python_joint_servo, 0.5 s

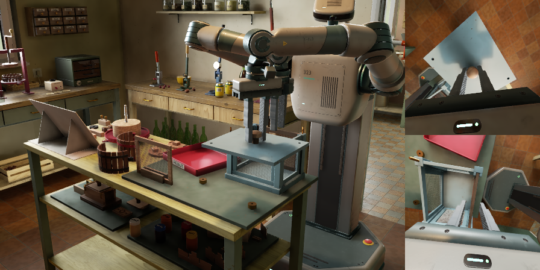R joints 113 20 -95 124 -71 80 11, 422 -20 192, 0 0 -100, -100 -1 0, 42. L joints 115 11 -113 57 120 -89 103, 742 93 255, 0 0 -100, 89 -46 0, 32. Torso joints 539. Base. Camera 1662 681 611, -72 -62 -31, -65 76 -1
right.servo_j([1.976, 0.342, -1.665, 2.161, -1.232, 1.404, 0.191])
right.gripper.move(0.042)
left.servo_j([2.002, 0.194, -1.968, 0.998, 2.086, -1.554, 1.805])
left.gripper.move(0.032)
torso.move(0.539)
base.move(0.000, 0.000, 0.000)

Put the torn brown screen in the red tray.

right.servo_j([1.944, 0.341, -1.691, 2.183, -1.282, 1.383, 0.212])
left.servo_j([2.004, 0.195, -1.968, 0.999, 2.086, -1.555, 1.805])
left.gripper.move(0.015)
